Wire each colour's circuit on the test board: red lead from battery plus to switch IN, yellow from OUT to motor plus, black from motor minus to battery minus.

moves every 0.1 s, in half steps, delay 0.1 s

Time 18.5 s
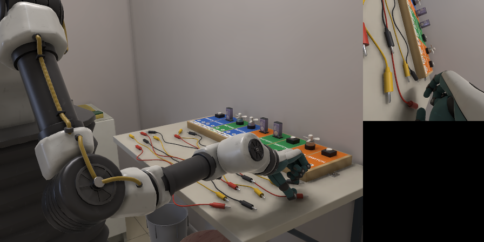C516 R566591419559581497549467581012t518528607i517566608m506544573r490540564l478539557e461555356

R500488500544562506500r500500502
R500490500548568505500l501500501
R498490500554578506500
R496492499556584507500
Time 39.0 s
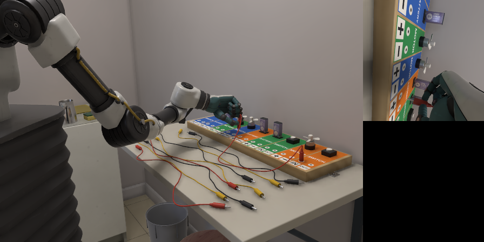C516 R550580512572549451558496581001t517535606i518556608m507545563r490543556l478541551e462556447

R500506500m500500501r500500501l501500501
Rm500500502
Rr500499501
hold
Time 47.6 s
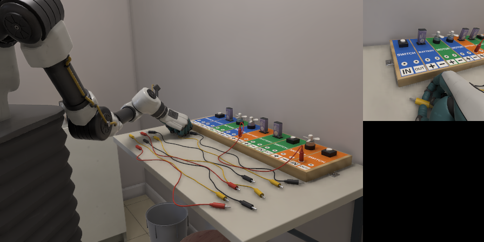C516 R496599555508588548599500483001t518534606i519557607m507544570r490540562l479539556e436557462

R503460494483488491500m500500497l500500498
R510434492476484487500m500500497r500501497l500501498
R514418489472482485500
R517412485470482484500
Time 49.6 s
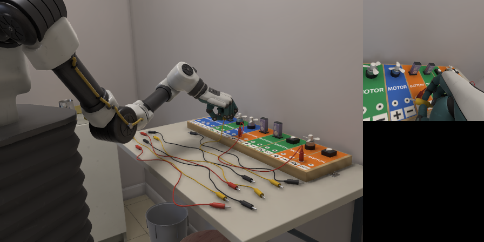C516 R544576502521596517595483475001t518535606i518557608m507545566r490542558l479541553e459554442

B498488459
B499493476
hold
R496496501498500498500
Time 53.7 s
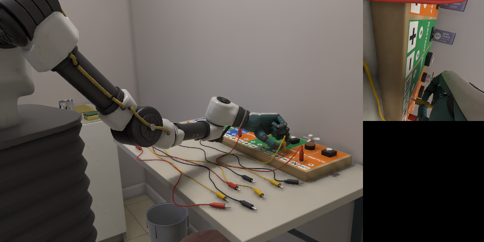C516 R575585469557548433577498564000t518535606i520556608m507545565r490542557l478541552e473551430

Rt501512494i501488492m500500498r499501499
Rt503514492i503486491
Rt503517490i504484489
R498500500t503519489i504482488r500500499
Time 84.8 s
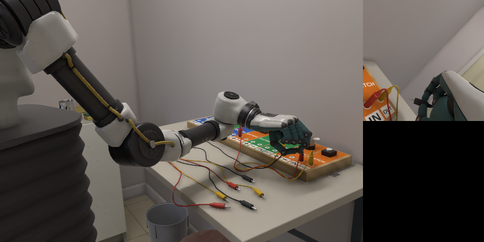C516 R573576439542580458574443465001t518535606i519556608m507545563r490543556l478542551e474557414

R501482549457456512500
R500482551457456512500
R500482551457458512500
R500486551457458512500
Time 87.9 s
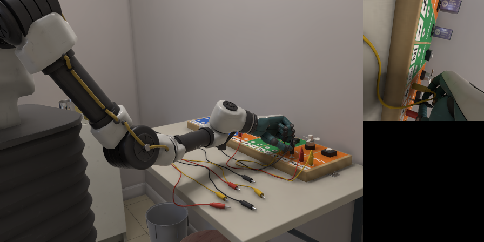C516 R579584462572548450558497582001t517535606i519556608m507545563r490543556l478542551e471559414

hold
hold
R498498500t501509496i502491495
R498500500t502515492i503486491m500500501r500500501l501500501
Rt503520488i504481487
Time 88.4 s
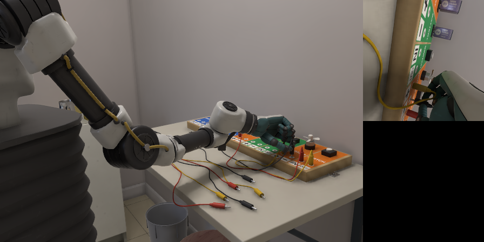C516 R579584462572548450558497582000t517535606i519556608m507545563r490543556l478542551e471559414

hold
Rr500501499l500500499
Rm500500499
hold
R496500499
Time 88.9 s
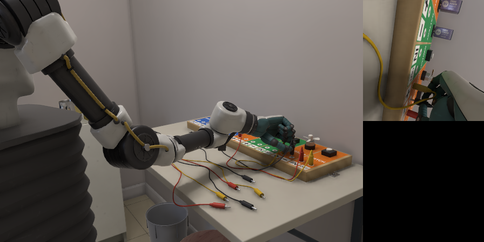C516 R579584462573548450558497582000t517535606i519556608m507545563r490543556l478542551e471559414

R496506499
R496510499
R496512499
R496512499
R496516497
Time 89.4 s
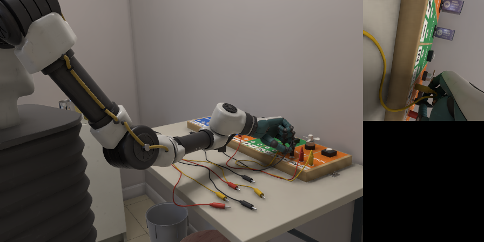C516 R578585462573547450558497582000t517535606i519556609m507545563r490543556l478542551e471559414

R496518497
R496520497
R496520499
R496520499
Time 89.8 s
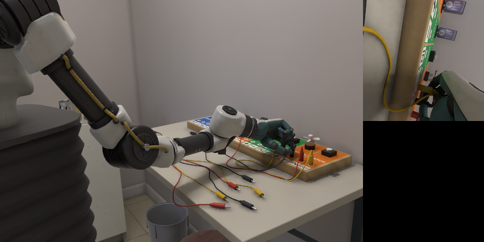C516 R579587462573547451558497582000t516536606i519556609m507545563r490543556l478542551e471558414

R496522499
R498498500
hold
R498496500498500500500
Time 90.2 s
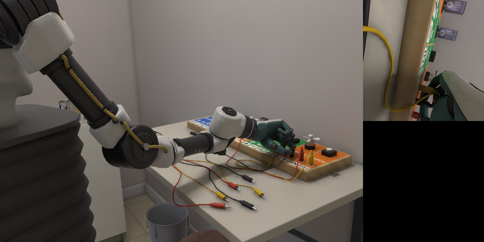C516 R578587462573548451558497582000t516536606i519556609m507545563r490543556l478542551e471559414

hold
hold
hold
Rt504518489i504482487m500500501l500500501
R496492501t502508496i501492493m500499505r500500503l501499503
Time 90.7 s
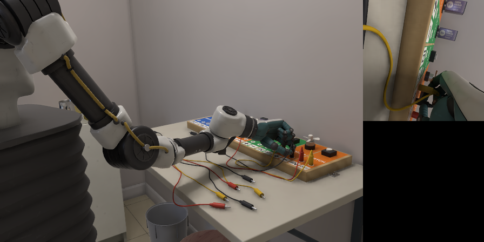C516 R579587462573547450558497582000t516536606i519556609m507545563r490543556l478542551e471559414

R489476504502500502500t502497501i500505498m500498508r500496506l501498507
R484456507505502505500t501493501i499509499m500499506r500497508l500498504
R480426510512504510500t500491501i499510500m500500504
R482418511517506516500t500494500i499506501m499501505r500500504l500500502
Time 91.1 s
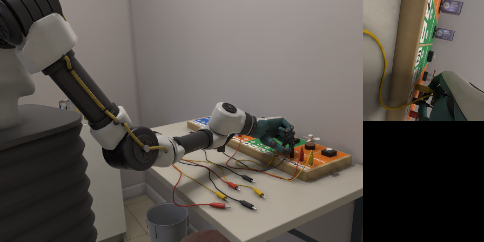C516 R576581463570552451559496581009t518530607i518564608m507543570r490540564l478539556e470559414

R488438508514504513500
R495472503507502507500t500500499i500499500
Rt500501500l501500502
hold
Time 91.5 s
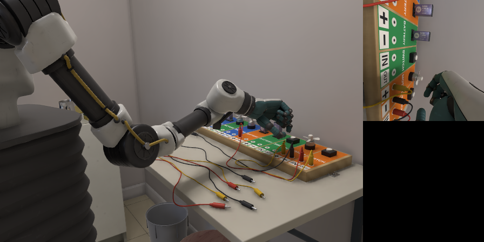C516 R575574464566559454560495580012t518528606i517566608m506544574r490540566l478539558e471558415

R496496499
B500502504
R496496499 B500506517
B499513535
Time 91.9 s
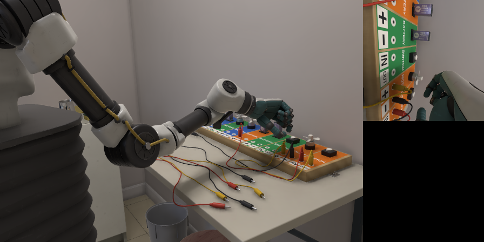C516 R575574466566559454560495580011t518528607i517566608m506544574r490540566l479539559e471558417

B499519552
B499524563
B499525566
B498524562
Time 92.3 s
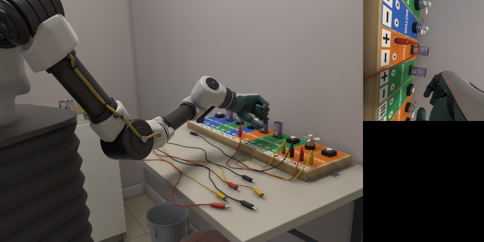C516 R558573497573559465547495588011t518529607i517566608m506544574r490540566l479539560e462558435

B498520553
B499514538
B500507519
hold
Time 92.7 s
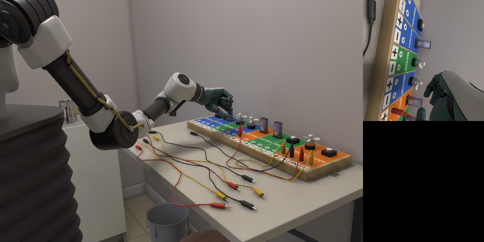C516 R540573522577559475535495594011t518529607i517566608m506544574r490540566l479539560e455558445

hold
hold
hold
hold
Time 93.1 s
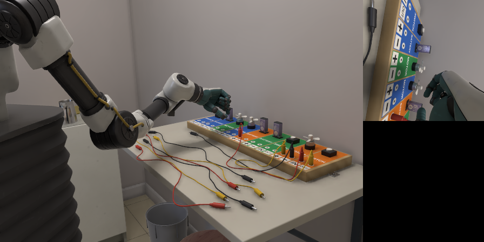C516 R541574522577559475534495594011t518529607i517566608m506544574r490540566l479539560e455558445

hold
hold
hold
R476500508510504520500
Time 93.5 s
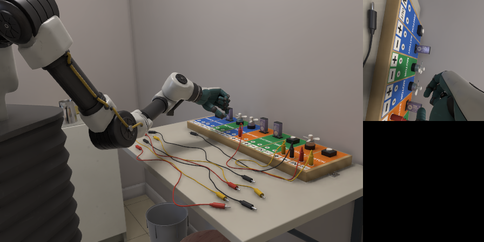C516 R540574522577559475534495594011t518529607i517566608m506544574r490540566l479539560e455558445

R454502518523508539500
R436502526531512553500
R436504526530512555500
R438506525530512555500
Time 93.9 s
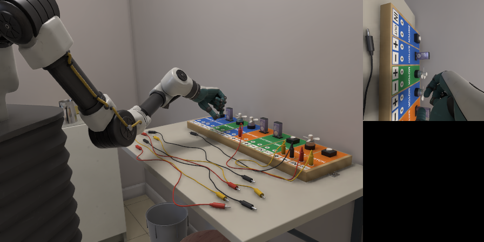C516 R531576526558579481541491591011t518529607i517566608m506544574r490540566l479539560e454557448

R441512523530512555500
R445518522530512555500
R447524520530512555500
R450532519530510555500
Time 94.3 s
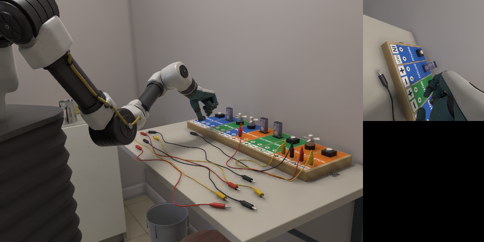C516 R519580531525597496552490585011t518529607i517566608m506544574r490540566l479539560e455557447

R454538516530510555500
R461538513530512555500
R471534511530512555500
R480530506530512555500
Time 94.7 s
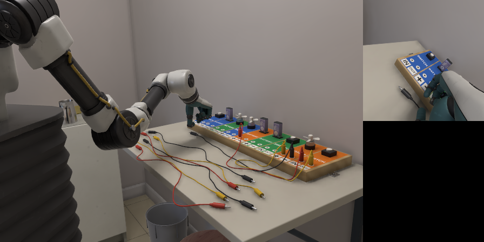C516 R509587535489598515561494579011t518529607i517566608m506544574r490540566l479539560e459558441

R489524502531510551500
R494514499520508534500
hold
hold
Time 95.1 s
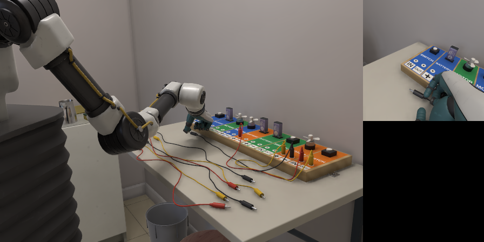C516 R507592537464588532567500575011t518529607i517566608m506544574r490540566l479539560e463558436

hold
hold
hold
R498498498
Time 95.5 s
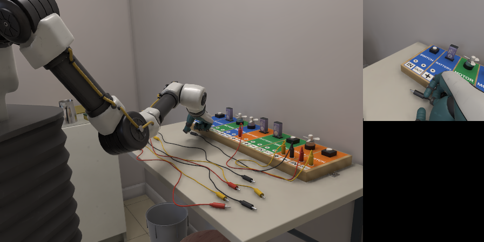C516 R507592537464587532567500575011t518529607i517566608m506544574r490540566l479539560e463558436

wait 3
R489500504502510498500t499493500i499506500
R480502508502520498500t498485505i498517507
R478508510500522500500t498482513i497523517
R482508507500518500500t500481516i499516515
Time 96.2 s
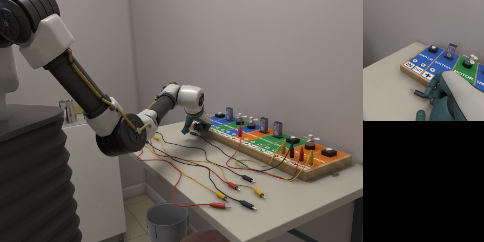C516 R504593538467587536573500568033t516515613i515583618m506544575r490540566l479539560e459560437

R486510499t500488511
R487506491t501494505i500502502
R492500490t500499501
R495498495t500499500i500501500
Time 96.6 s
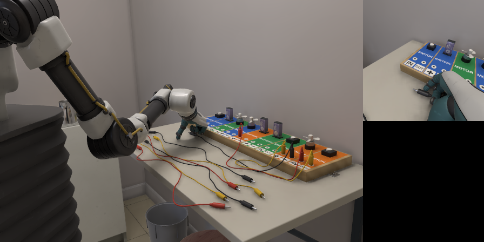C516 R503595538469587537576500565049t517503624i515591625m506544575r490540566l479539560e456561436

Rt499499500
hold
Rt499499500
Rt499501499i500497497
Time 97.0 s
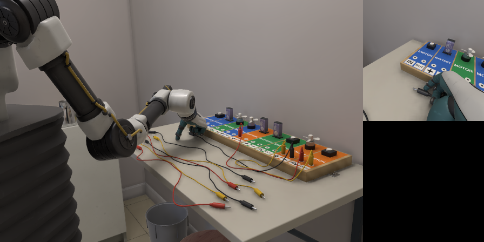C516 R503595538469587537576500565050t516503624i515591625m506544575r490540566l479539560e456561436

R496502501t499505494i500494493
R493508503t499506493i500495493
R493510505t499505493i500496492
R493508505t499506491i500496492
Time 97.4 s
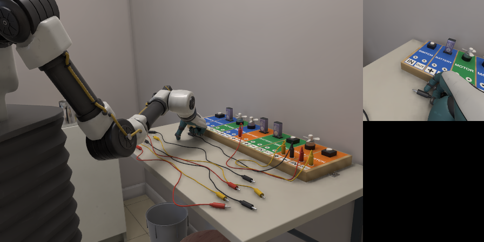C516 R502596538469587537576500565042t516508618i515584618m506544575r490540566l479539560e455561436

R493510503t500506491i500496492
R493510503t501506492i501496493
Rt501505495i501495496
R496500499t501505498i501495499
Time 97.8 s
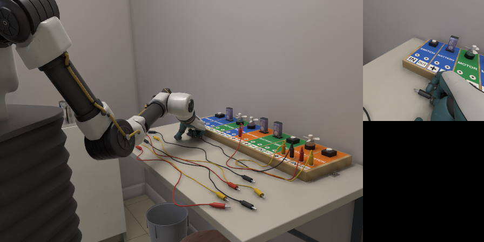C516 R501598539468587537576500565031t516515608i516579608m506544575r490540566l479539560e454562437

Rt500504499i500495500
Rt500505500i500495500
Ri500495500
Rt501503500i501495500
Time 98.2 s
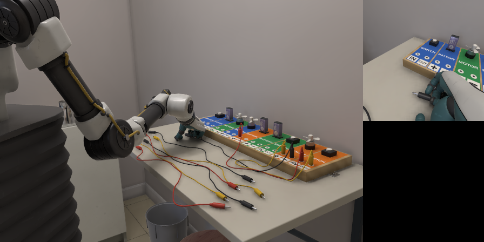C516 R501598539469587537576500565023t516520607i517572608m506544575r490540566l479539560e454562437

R498498498i501495500
Rt501502500i501495500
Rt500503500i500495500
Rt500504500i500495500
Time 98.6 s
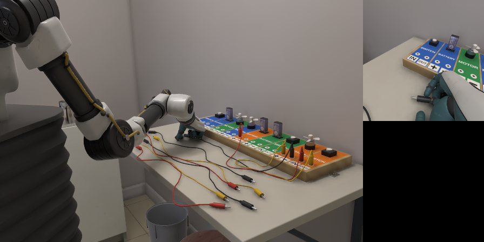C516 R501599539469587537576500565017t517523607i518566608m506544575r490540566l479539560e454562437

R498498500t500504500i500495500
R498502500t501504500i501495500
Rt501504500i501495500
Ri501495500
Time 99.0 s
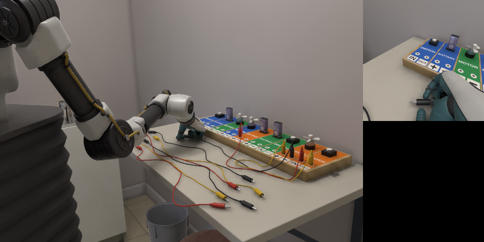C516 R501599539469587537576500565009t518528607i518561608m506544574r490540566l479539560e454562437

Rt499504500i500495500
Rt499504500i500497500
Rt499504500i499500500
Rt500502499i501497499m500500499
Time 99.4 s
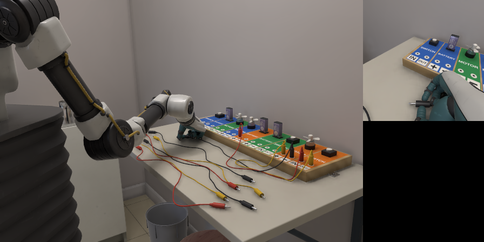C516 R501599539469587537576500565003t518532607i519557608m506544574r490540566l479539560e454562437

Rt500504497i501493497m500500497r500501498l500500498
Rt500507496i502490495r500500497
Rt500508496m500500497r500500497l501500497
Rm500500497r500500497
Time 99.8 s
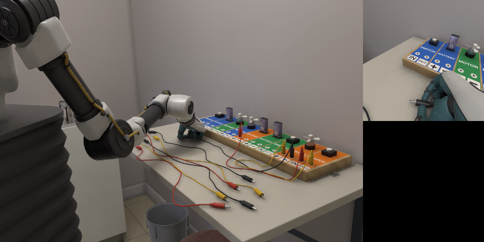C516 R501599539469587537576500565001t519533606i519555607m506544572r490540564l479539558e454562437

Ri501492496m501500497r500500497l501501498
Rm501500497r500500497l500500498
hold
R500482498493500493500m500500497r500500497l500500498
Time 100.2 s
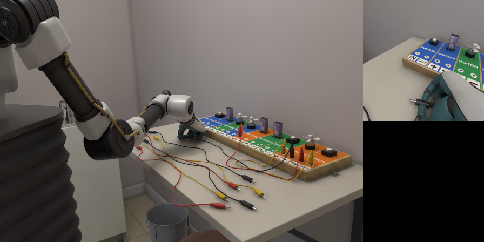C516 R501599539469587537576500565001t519534606i519555607m507544568r490540560l479540555e454562437

R507446493480498476500
R520410490469494461500t499506497i501493497m500500497r500501497l500501498
R532396480462494456500t499505498i501494498m500500497l500501498
R547406466460494456500i501493497m500501498
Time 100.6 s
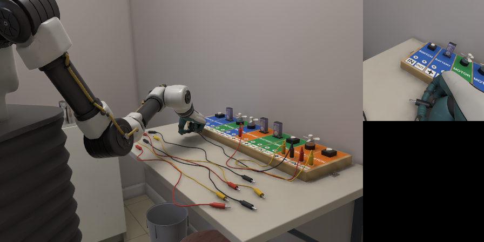C516 R504589537483596524574496567001t518534607i519555608m507544565r490541558l479540553e453560442

R564424451460494456500t500506496r500501499l500501499
R578444442460492454500t500507496
R586460435460494454500t500506497i501494497r499502499
R586470433460494456500t500506496i501493496
